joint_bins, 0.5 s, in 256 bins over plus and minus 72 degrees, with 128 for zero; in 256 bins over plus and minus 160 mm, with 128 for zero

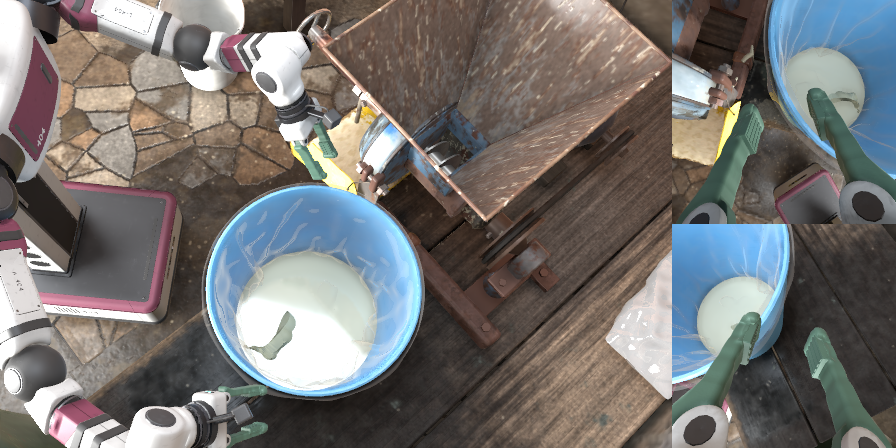R joints 38 68 50 -94 78 -27, 554 -483 1007, 63 27 -73, 12 -96 -25, 45. L joints 67 6 63 -153 90 12, 628 -17 1007, 48 -39 -79, -29 -92 27, 45. Torso joints 692. Camera 593 -555 2141, 6 34 -94, 99 8 9

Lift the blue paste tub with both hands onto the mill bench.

done
